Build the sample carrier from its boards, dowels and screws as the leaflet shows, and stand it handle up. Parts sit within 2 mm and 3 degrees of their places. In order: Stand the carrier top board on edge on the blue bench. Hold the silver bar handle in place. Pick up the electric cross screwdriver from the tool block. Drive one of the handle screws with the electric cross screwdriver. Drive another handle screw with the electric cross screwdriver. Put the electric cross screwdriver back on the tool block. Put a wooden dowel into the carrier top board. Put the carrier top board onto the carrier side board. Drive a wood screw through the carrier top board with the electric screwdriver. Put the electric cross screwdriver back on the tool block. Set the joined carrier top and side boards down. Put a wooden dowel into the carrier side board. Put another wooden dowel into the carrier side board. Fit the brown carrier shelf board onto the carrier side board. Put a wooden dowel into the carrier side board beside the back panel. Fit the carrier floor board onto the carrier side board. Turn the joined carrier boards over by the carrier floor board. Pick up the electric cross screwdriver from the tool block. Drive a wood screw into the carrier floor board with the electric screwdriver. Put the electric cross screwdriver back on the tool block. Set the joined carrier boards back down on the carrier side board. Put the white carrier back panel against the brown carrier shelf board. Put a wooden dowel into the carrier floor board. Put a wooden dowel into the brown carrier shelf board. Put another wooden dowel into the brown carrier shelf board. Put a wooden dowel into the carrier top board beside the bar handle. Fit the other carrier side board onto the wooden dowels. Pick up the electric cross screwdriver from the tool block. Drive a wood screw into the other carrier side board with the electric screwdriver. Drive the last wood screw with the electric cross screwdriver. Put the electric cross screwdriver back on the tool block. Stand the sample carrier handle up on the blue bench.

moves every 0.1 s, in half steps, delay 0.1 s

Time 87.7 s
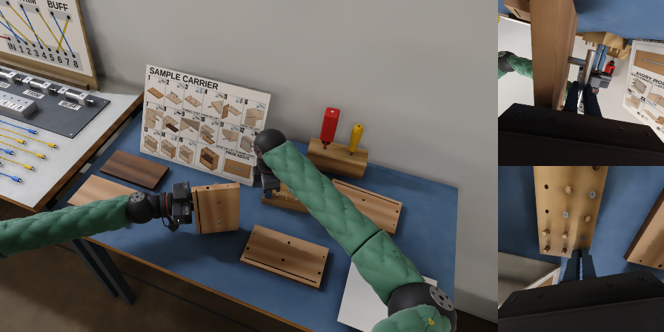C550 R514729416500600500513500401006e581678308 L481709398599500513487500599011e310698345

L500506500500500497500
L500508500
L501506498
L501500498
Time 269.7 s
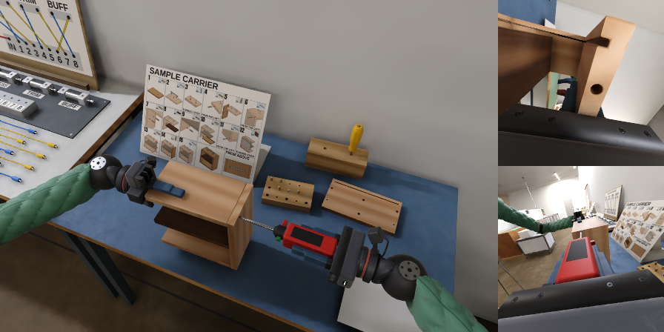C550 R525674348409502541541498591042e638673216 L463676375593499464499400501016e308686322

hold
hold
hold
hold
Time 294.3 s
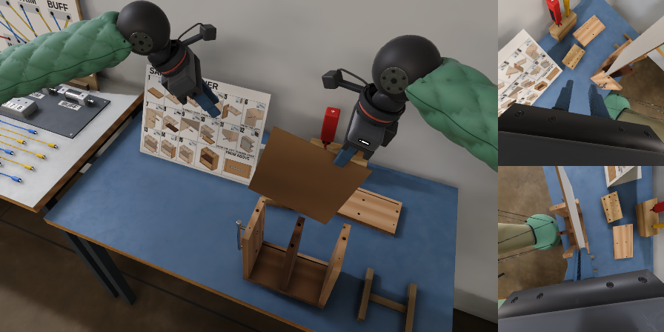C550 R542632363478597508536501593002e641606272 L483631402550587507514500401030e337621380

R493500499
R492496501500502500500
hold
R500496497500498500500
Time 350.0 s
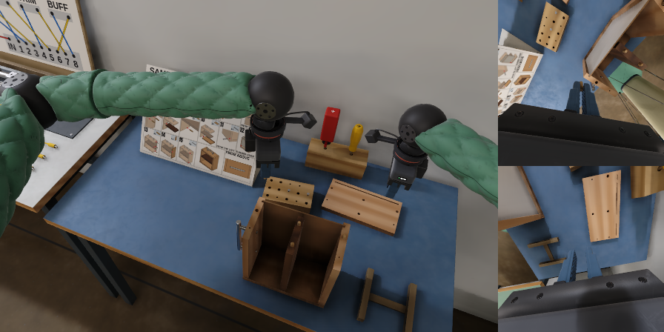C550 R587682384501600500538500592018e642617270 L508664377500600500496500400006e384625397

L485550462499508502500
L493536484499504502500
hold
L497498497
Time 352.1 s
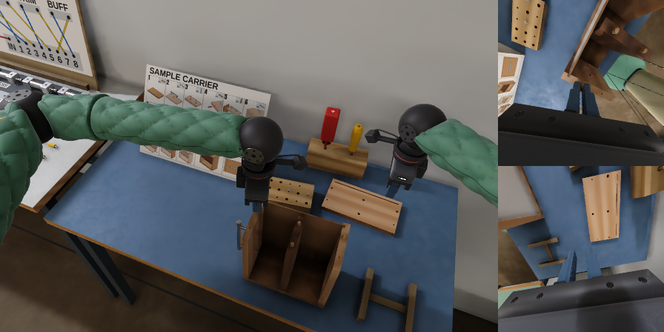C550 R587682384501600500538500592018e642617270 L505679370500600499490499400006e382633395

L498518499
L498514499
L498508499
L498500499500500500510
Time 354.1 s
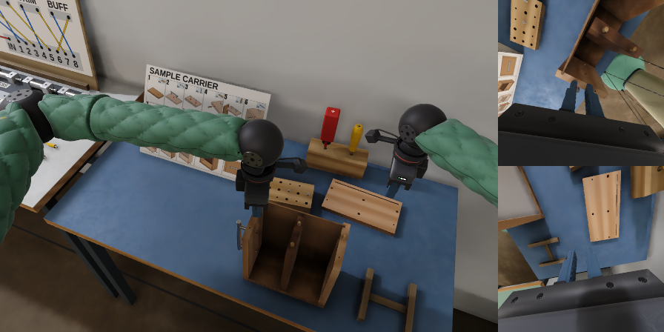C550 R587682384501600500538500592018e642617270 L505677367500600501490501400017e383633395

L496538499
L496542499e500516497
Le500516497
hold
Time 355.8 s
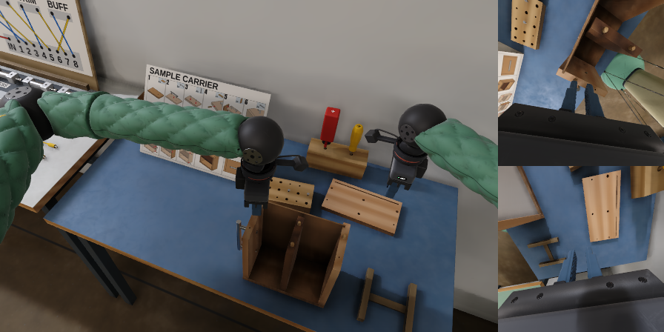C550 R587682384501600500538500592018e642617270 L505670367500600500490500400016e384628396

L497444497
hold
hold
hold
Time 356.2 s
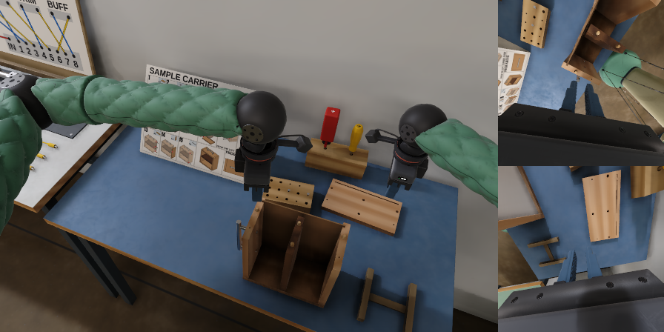C550 R587682384501600500538500592018e642617270 L505661367500600500490500400016e384624397

hold
hold
L498496496 B503500500
B509500500
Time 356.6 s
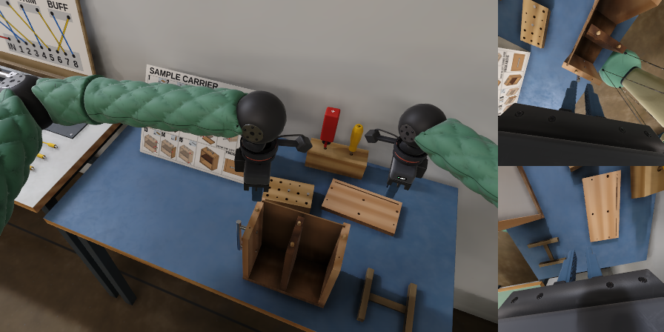C550 R587682384501600500538500592018e642617270 L505661367500600500490499400016e384624397

B514500500
L499502504 B519500500
B523500500
B525500500
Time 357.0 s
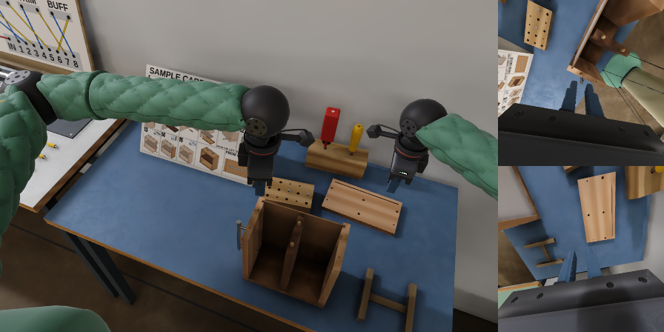C550 R589683390501600500538500592018e644617278 L508661373500600500490500400016e387625404

B526500501
B525500501
B521500500
B517500500
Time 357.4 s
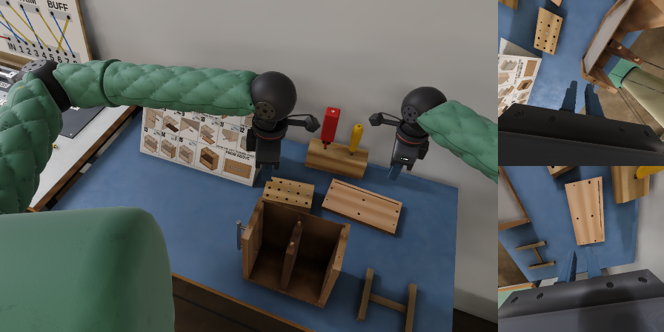C550 R593683400501600500538500592018e648617287 L511661383500600499491499400016e391624413

B511500500
hold
hold
hold
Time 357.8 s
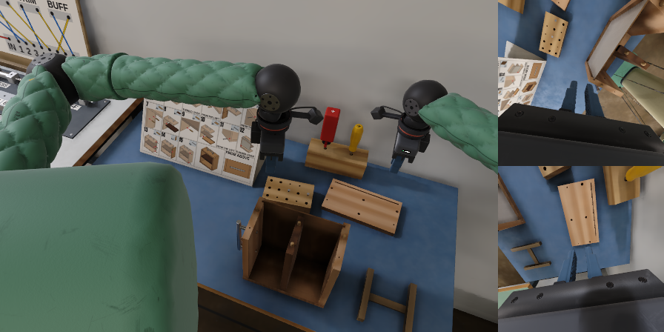C550 R594683403501600500538500592018e650617289 L513661386500600499491499400016e392624416

R504484495504474495482 L511516512507504498484
R511474496509448489500 L527538527514506496500
R515468497512436486500 L536548532518508494500
R514468496510434488500e506484487 L537544531518508494500
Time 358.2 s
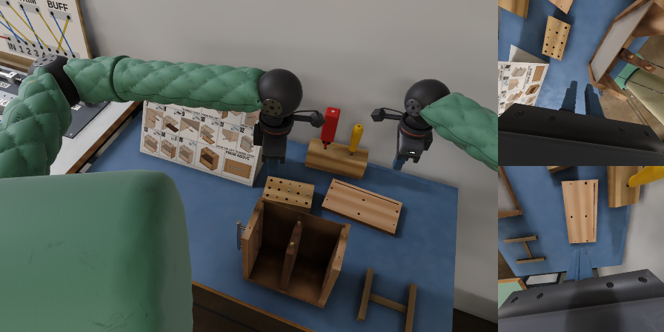C550 R596679402505600505515494599000e651615286 L516666389502600506488506401004e395627416

R514468493509434486500e505482488 L535542529518508494500
R514472493508434484500e504488485 L534544528518508494500
R512482492508438484500e506494484 L531542528518508494500
R512486495508436481500 L534542531519508495500
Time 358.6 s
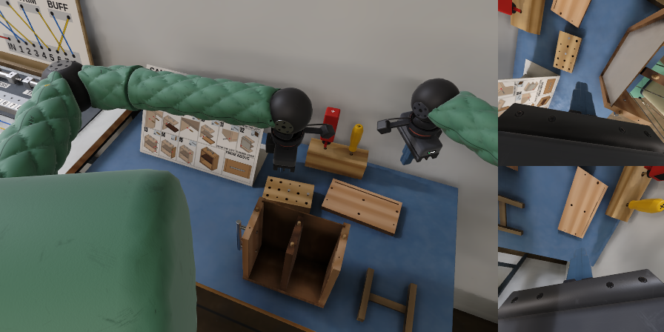C550 R599674402510599514474489596000e652612282 L523675395505599516483517403000e398629416

R512496495507438480500 L535542529519508495500
R512500495505436478500 L537542528519508493500
R514508493505436475500 L535544529519508493500
R514512493505438475500e504500485 L533542530518508494500
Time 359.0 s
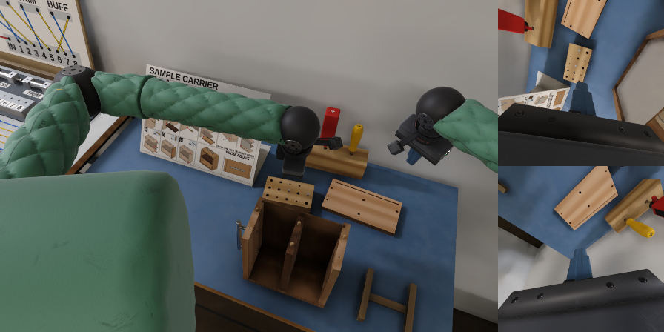C550 R602674401515595526428493569000e655611275 L532685402511595530478532408000e404634416

R512518492503440474500e505498488 L534542528518508494500
R511520493503440471500 L535540527518508494500
R512526495503440469500 L534542528518508494500e528518497
R514530493501442467500 L534540528518506494500e528518497
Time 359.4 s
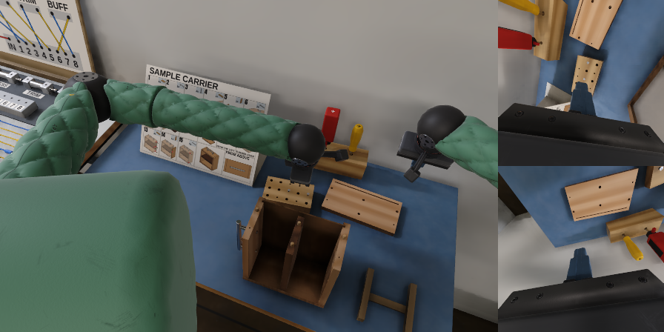C550 R605678400520592535407506537000e656611271 L539693407515590540474542413000e408636415

R512534495500444466500 L534540528518508494500e529520496
R512540492498442465500 L535540529518508494500
R512546492498444465500 L534542528518508494500
R512552492498446462500 L535540527518508494500
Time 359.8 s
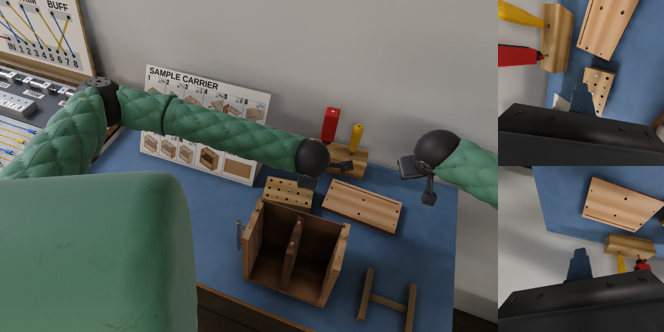C550 R609687398525585545406532491000e657613266 L548704415522583551471555422000e415641415

R512560495499446460500e498514506 L534540528518508494500
R512566495498448459500 L532540527518508494500
R514572493496448458500 L530544523516508493500
R512578492496450458500 L527542520515506494500e529526490
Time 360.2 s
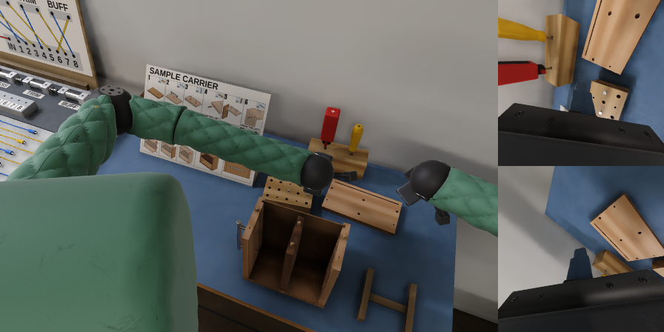C550 R612700397530578555429556458000e657616265 L555713420527576560469566431000e419646413

R512584492496452458500 L518542515511504496500
R509588492495456462500 L511542509507504498500
R504588495498470475500e490536531 L503544503
R501576498500486487500e491532529 L500540500
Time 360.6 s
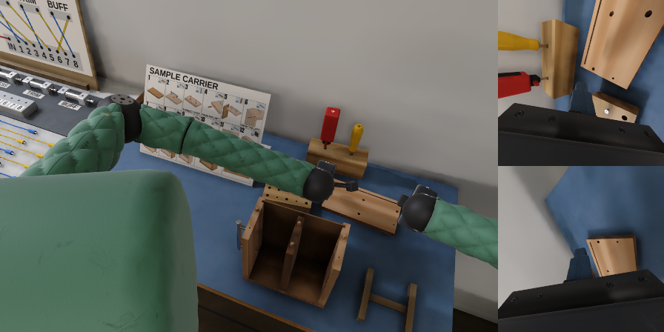C550 R615719396531572562464570438000e656621267 L559722424531571564469571437000e422651411

R497546497 L496524499
R498516496 L496506499
R497496497500500500500
hold
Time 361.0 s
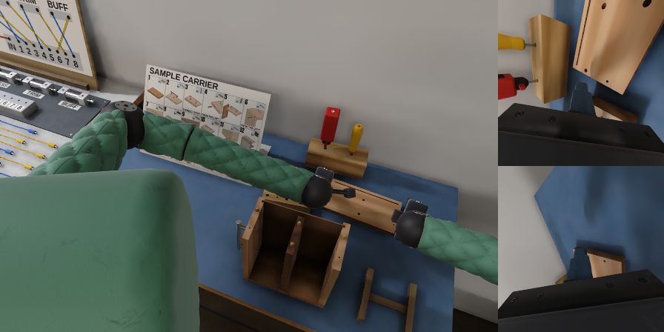C550 R615727396531570564469571437000e656624268 L559727424531571564469571437000e422653411

R497498500 L498500499
R499514502 L500514500500498500500
R497528500 L498528499
R498534499 L498532499
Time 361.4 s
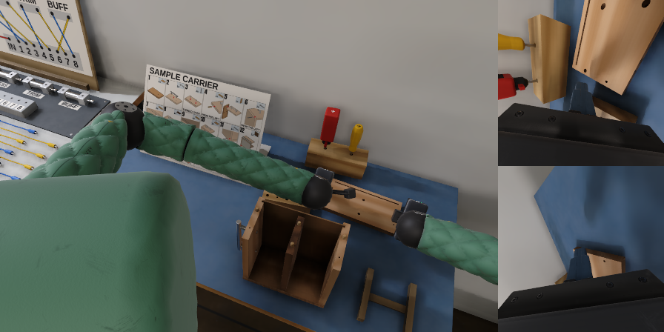C550 R615728396531571564469571437000e656625269 L559728424531571564469571437000e423654410

R498526499 L498528499
R494514501 L503516497e517508496
R487504503 L506504492
R485496506 L512494492
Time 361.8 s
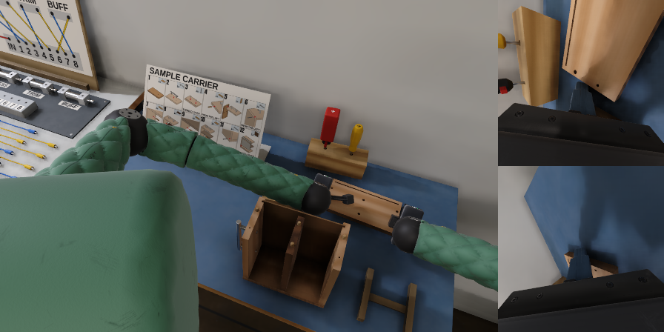C550 R615735396531571563469571437000e655629270 L560735423531571564469571436000e424657409

R482496506 L511498491
R482496506500498500500 L512498492
L511498491
hold
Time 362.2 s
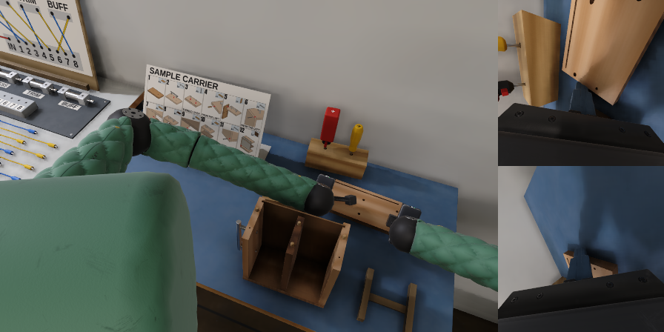C550 R614735397533571563469571437000e654629272 L561735423529571565469571436000e426657409

hold
R482474506e497488516 L511476491
R482452506500496503500 L511452491
R479432503496496505500 L507432488494504498500
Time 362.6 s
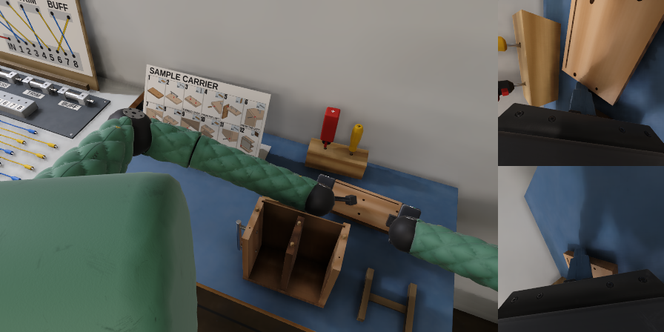C550 R614734397533571563469571436000e654628272 L561734423529571565469571436000e426656409

R474426497491496508500 L504428480486504501500
R466418490480496515500 L496418473475504508500e501450514
R462416484468498520500 L490416465463504513500e503444515
R457426480460498524500 L485426464457502517500e503452513
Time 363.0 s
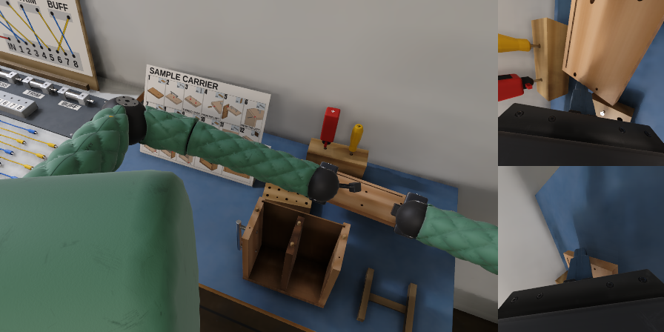C550 R613721395530577556466564431000e656618270 L559721422526577558466563430000e424648412

R454444477455498525500 L482446462452502517500
R454464477456496528500 L484464460452504517500
R454474477456498528500e486470545 L485472459452504517500
R455480476457498527500e483478551 L483480457452502517500
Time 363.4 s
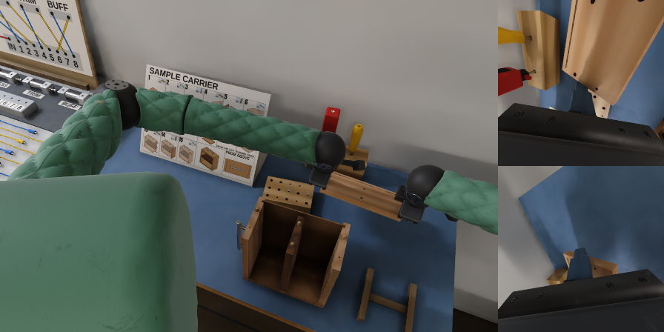C550 R606710389515596525458529414000e655604275 L553709415511595528459530414000e422640415

R454482474457498527500e481488557 L483484457451502519500
R452484476457498527500 L483486457452502517500
R451488475456498528500 L482490456450502516500
R451490475456498528500 L482492456449500517500
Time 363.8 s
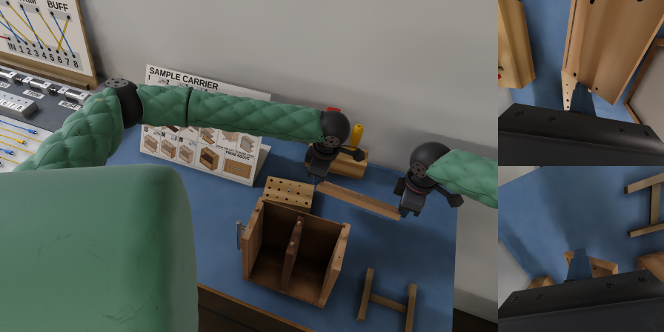C550 R601708382500600494456494411000e652602282 L547708409495600496457494410000e424641414

R452494476456500528500 L483496457451500519500
R454502474456500528500e473528566 L485502459452500517500
R454508474456500528500 L485508459450500516500e533544486
R452522476458502525500 L485524459452500517500
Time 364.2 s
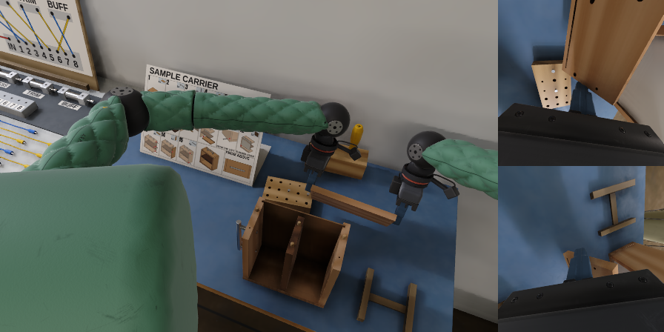C550 R596709377486593466459463417000e649605289 L542708403482593468460463416000e426645413

R455536478462502523500 L488536461457498514500
R459552481466502521500 L490552463461498512500e535554477
R463552488475502518500 L494552469470498508500e538526485
R473532495485502511500 L504532477482498503500e536508491
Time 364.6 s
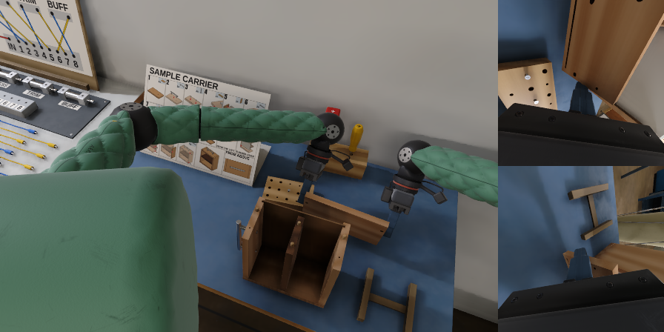C550 R590718371473574439467433434000e644616301 L536718397469574441468433433000e430654409

hold
R481494505
hold
hold
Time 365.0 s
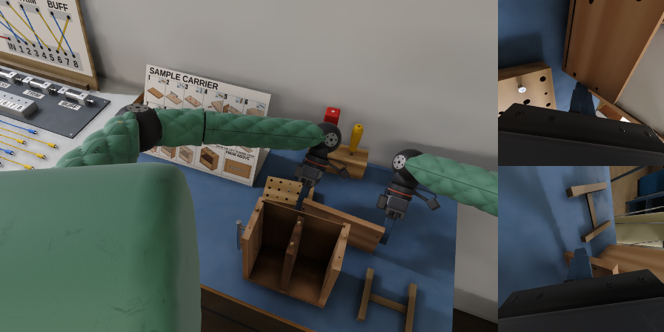C550 R589722370471571435468429437000e643617302 L536721396467571438470429436000e431654409

hold
R481498507 L513500490
R482502506501502506500 L513502490495496496500
R482504506 L512504489
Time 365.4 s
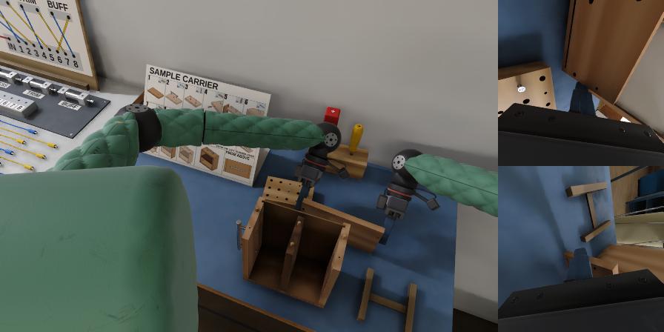C550 R589722370471571435468429437000e643618302 L536722396467571438470429436000e431655409

R482502506499504504500 L513502487495498496500
R482500506 L513500487
hold
hold
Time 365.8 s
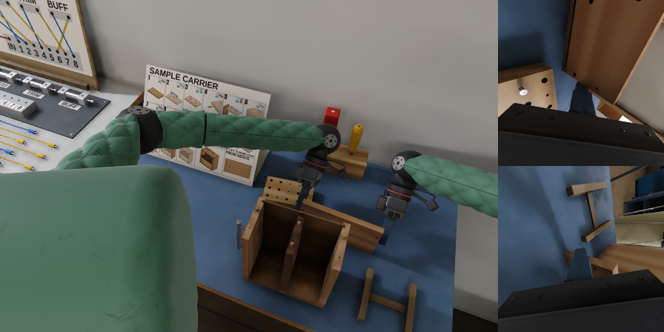C550 R589723370470569434469428438000e643619303 L536723396467570436470428437000e432655409

R487500503 L508498491
R494500501 L499498494
R501500496 L493498499
R509498492 L487498503
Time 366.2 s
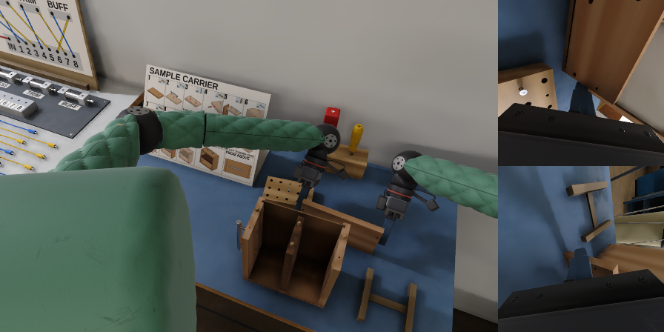C550 R589723370469569435469428438000e643619302 L535723396467570436469428438000e431656409

R509496492 L486496504
hold
hold
hold
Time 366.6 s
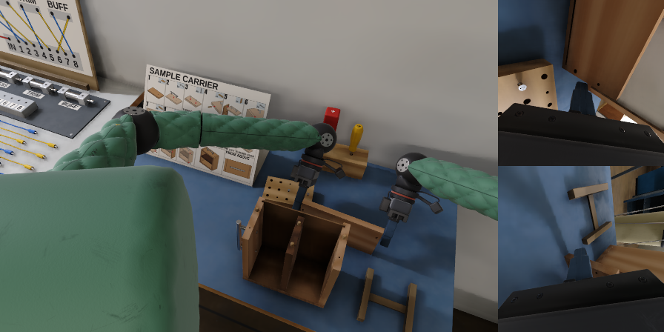C550 R591723369468569435469428438000e644619301 L534723397469570435469428438000e429656409

hold
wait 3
R498494496
hold
R498496499
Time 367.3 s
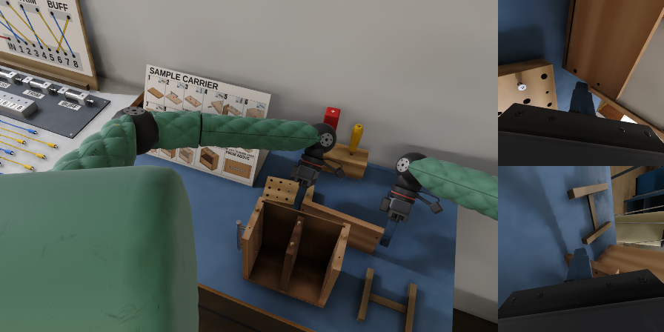C550 R591723369468569435469428438000e644619300 L534723397469570435469428438000e429656409

hold
R501478498 L494476501
R505442494e501478498 L489438501e501468511
R509414492e506462490 L486404504e494426523
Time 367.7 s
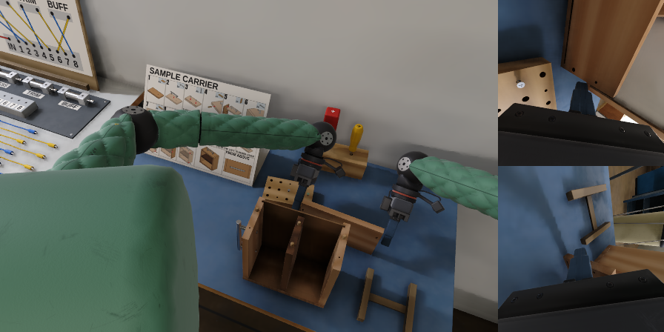C550 R591721369468569435469428438000e644619300 L533720397469570435469428438000e429656409

R511406491e509462486 L485396503501500498500e494420523
R514410496509498495500e511462478 L496398499509500495536e496432517
R514420502526496488500e515456466 L517402488522500490500e503442513
R518430507538496482500e518454453 L539408478534500484500e512438510
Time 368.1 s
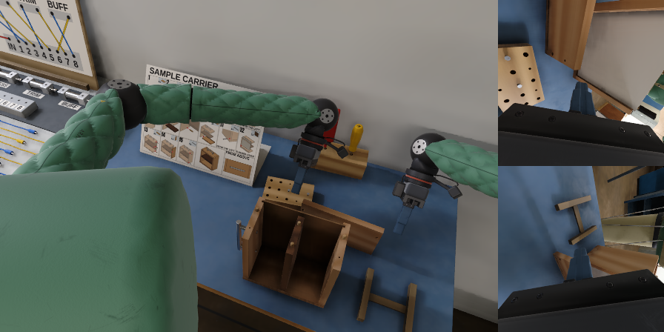C550 R595701368472576441467435432000e649606290 L533697397472576441467435432000e424637415

R518442510548496480500e519460446 L554420470545500477500e522436508
R517450514552496478500e518466444 L562444466552500475500e530442504
R517452517553494477500e516472443 L568472465556500474500e538452501
R517450517553496474500e515478442 L566510464554500472500e547470497
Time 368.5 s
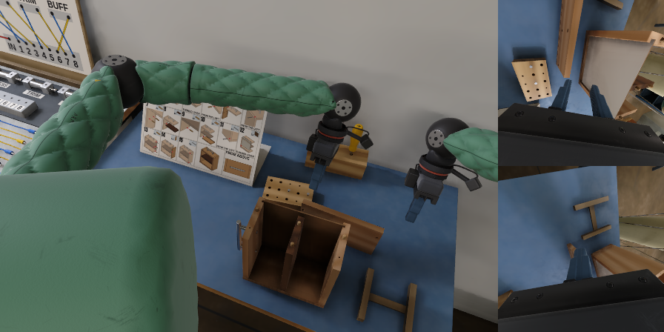C550 R599690371487595472462469413000e654597276 L546686390486595472458468415036e428623416

R516448518555496475500e514484439 L564546467551500473500
R511458515541496482500e509490458 L545570477539500481500
R505476507520498491500 L523576488522500490500
L504564498
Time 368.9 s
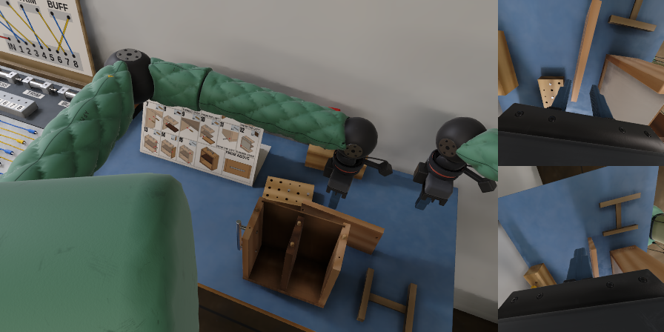C550 R602682374500600500462500407000e656594265 L556698385499600500456499410036e435623415

L497534500
L497504500
hold
hold
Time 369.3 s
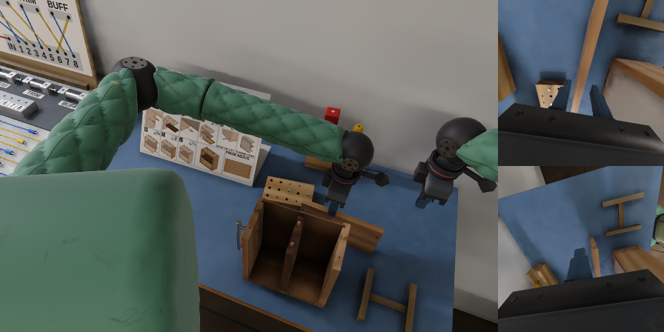C550 R602682374500600500462500407000e656594264 L557703386500600500456500410036e435626415

hold
L498518499
L498540499500498500500
L497562497
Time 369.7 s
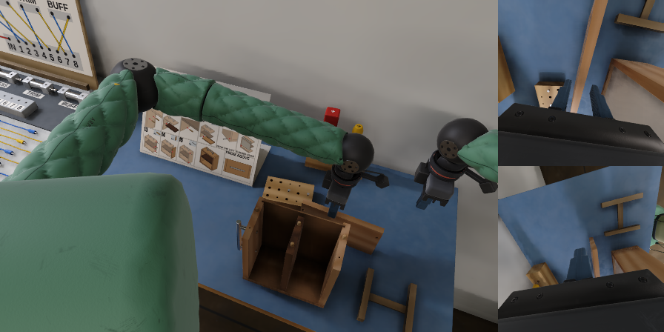C550 R602682374500600500462500407000e656594264 L557707385500600500457500410036e436628415

L497574497
L496580499e512550489
L497576497e512544489
L497554497e511536491
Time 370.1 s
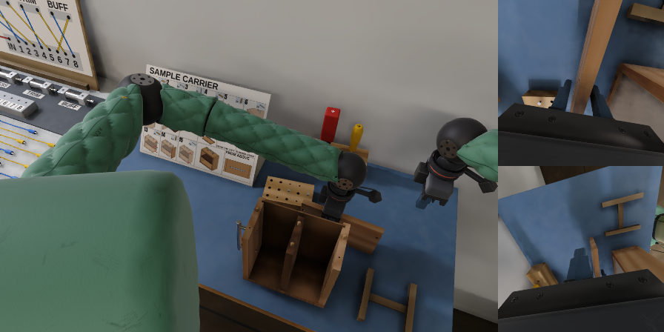C550 R602682374500600500462500407000e656594264 L557721386499600500457500410036e437635413

L497534497e508524494
L499512502
hold
hold
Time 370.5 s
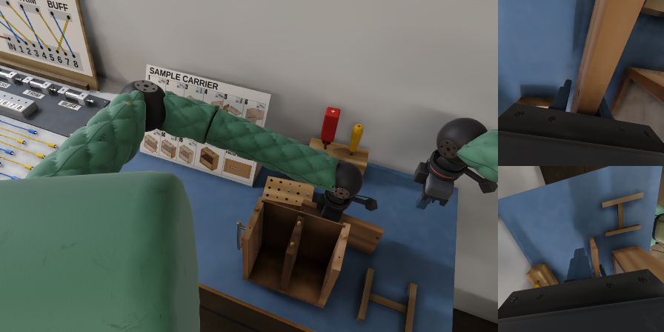C550 R602682374500600500462500407000e656594264 L557728385500600500457500410036e438639413

L497496497501500498464
hold
hold
hold
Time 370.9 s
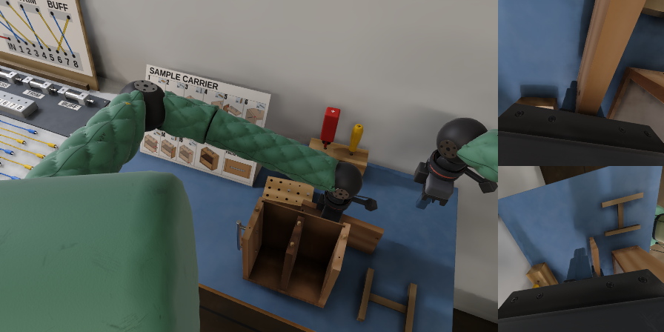C550 R602682374500600500462500407000e656594264 L557728385500600501457501410016e437639413

hold
hold
L498470499
L498440499
L498414499
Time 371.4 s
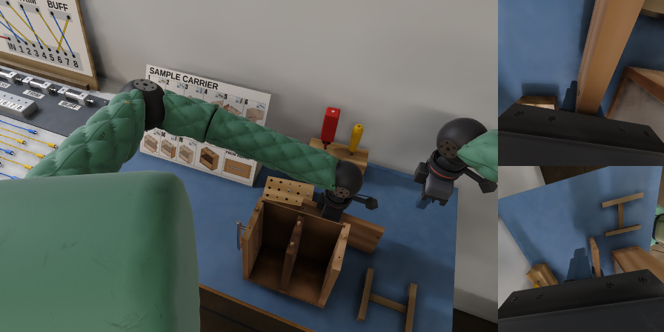C550 R602682374500600500462500407000e656594264 L557722385500600501457501410016e437637413

L497404497e499458507
L496394499e505450507
L498384499e502446507
L498384499e503448505
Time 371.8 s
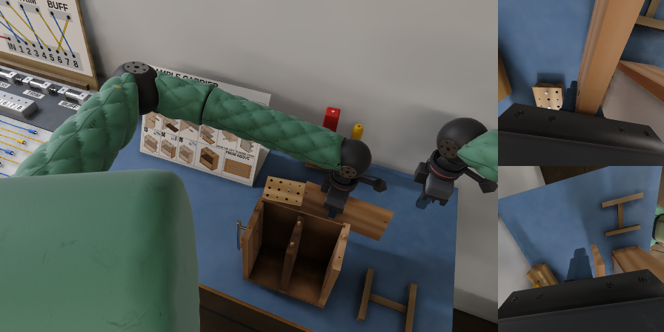C550 R602682374500600500462500407000e656594264 L556704385500600501457501410016e436629415

L498384499e502448504
L498384499e503448503
L498382499e507446501
Re498506512 L498388499e506448499
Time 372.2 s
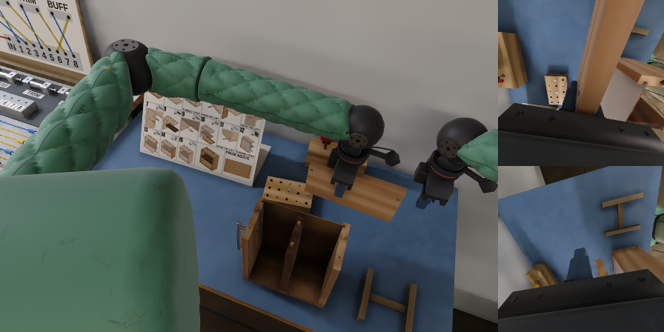C550 R602682374500600500462500407000e656594264 L557678385500600501457501410016e434613416

L498386499e507446498
L497384497
L497392497
L496428499
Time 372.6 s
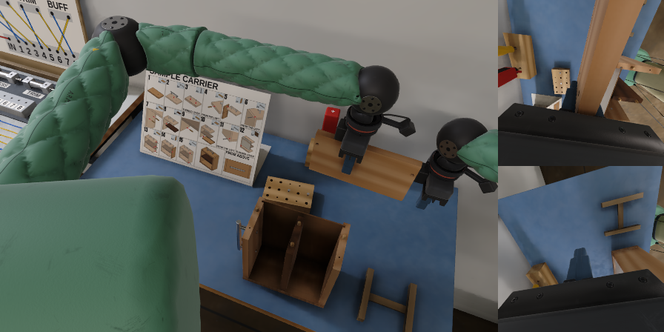C550 R602682374500600500462500407000e656594264 L557656385500600501457501410016e434601416

L496472499
L497496500
hold
hold
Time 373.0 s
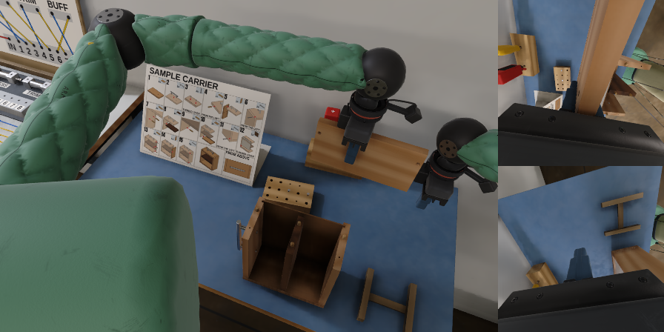C550 R602682374500600500462500407000e656594264 L557653385500600501457500410016e434599416

hold
B496500500
L497494497 B484501500
B468502500
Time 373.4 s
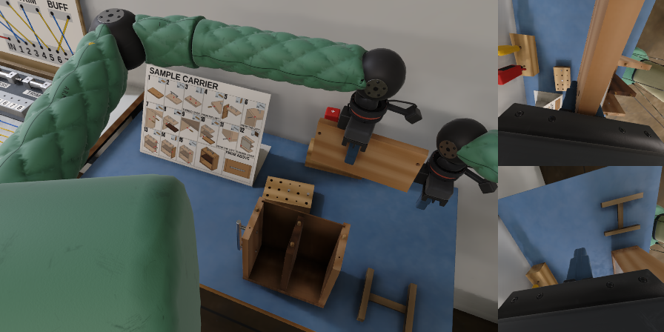C550 R602683373500600500462500407000e656594263 L556653385500600500457500410016e434599415

B455502501
B448501502
B449500503
B457501501
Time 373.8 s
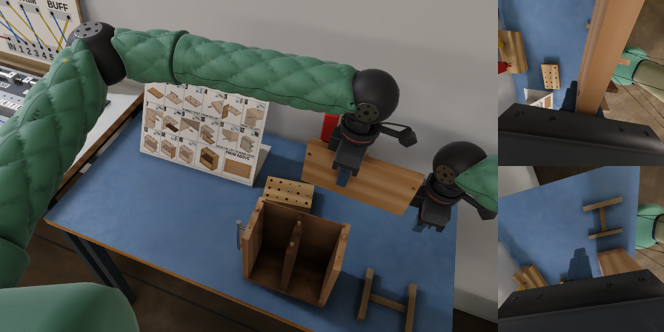C550 R591681353500600501462501407000e647594243 L546651364500600501457501410016e423599396

B472501499
hold
hold
hold
